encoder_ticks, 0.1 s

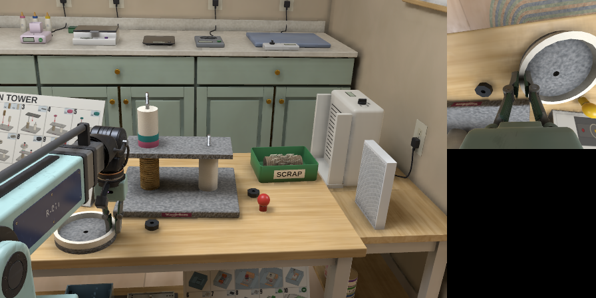R joints 14 84 42 42 0 -84 -10, 578 -128 752, 0 0 -100, 6 100 0, 9. Torso joints 543. Base. Camera -460 -279 1405, 91 -10 -39, -10 -99 3
2204,3008,42,42,2051,1089,1933,9,543,0,0,2048

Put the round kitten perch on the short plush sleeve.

2205,3024,42,42,2051,1074,1933,0,543,0,0,2048
